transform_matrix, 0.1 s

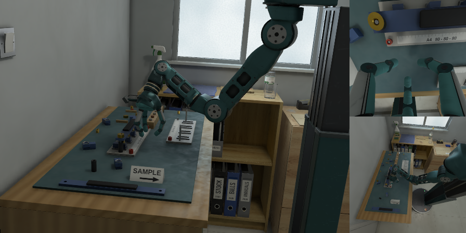R 525 -69 948, 0 -1 -100, -55 -83 1, 49, tips 0 -33 152, 29 17 152, -28 16 153. Base. Camera 269 1308 1409, 11 -96 -27, -99 -12 5
matrix: 0.834 -0.552 -0.004 0.525 -0.552 -0.834 -0.006 -0.069 0.000 0.007 -1.000 0.948; gripper: 0.049; thumb: 0.000 -0.033 0.152; index: 0.029 0.017 0.152; middle: -0.028 0.016 0.153
base: 0.000 0.000 0.000

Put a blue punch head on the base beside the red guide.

matrix: 0.958 -0.288 -0.001 0.547 -0.288 -0.958 0.001 -0.020 -0.001 -0.001 -1.000 0.953; gripper: 0.050; index: 0.029 0.017 0.153
